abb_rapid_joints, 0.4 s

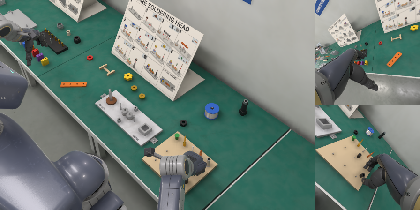R joints 98 72 -96 124 54 -62 30, 395 -326 61, 0 0 -100, 100 0 0, 30, tips 15 25 124, 24 69 126, 6 69 125, -10 40 66, -21 40 59. L joints 76 76 -61 104 61 -90 31, 477 396 193, 0 0 -100, -97 -26 0, 96, tips 15 12 123, 21 -106 124, 4 -106 125, -13 -107 122, -28 -104 102. Torso joints 506. Base. Camera -175 -587 1097, 56 37 -74, 54 -84 0
T_ROB_R: MoveAbsJ [97.8,72.0,-95.9,124.1,54.4,-62.3,29.7], vmax, fine, tool0;
T_ROB_R: g_MoveTo 29.6;
T_ROB_R: Set_thumb [14.6,24.6,124.0];
T_ROB_R: Set_index [23.9,69.4,125.6];
T_ROB_R: Set_middle [5.8,68.9,125.0];
T_ROB_R: Set_ring [-9.7,40.0,65.9];
T_ROB_R: Set_little [-21.4,39.5,59.1];
T_ROB_L: MoveAbsJ [76.2,75.6,-60.6,104.0,60.5,-90.0,30.7], vmax, fine, tool0;
T_ROB_L: g_MoveTo 96.0;
T_ROB_L: Set_thumb [15.1,12.0,123.1];
T_ROB_L: Set_index [21.1,-105.7,124.2];
T_ROB_L: Set_middle [4.0,-106.2,125.3];
T_ROB_L: Set_ring [-12.5,-106.9,121.5];
T_ROB_L: Set_little [-28.1,-104.4,102.2];
Set_torso [505.5];
Set_base [0.0,0.0,0.0];

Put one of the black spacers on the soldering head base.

T_ROB_R: MoveAbsJ [98.9,69.5,-99.5,123.1,50.6,-60.5,29.2], vmax, fine, tool0;
T_ROB_R: g_MoveTo 21.7;
T_ROB_R: Set_thumb [15.6,31.8,123.0];
T_ROB_R: Set_index [22.9,64.8,124.5];
T_ROB_R: Set_middle [6.0,65.4,124.0];
T_ROB_R: Set_ring [-9.7,40.0,63.9];
T_ROB_R: Set_little [-21.2,39.5,58.8];
Set_base [-0.1,0.2,0.0];
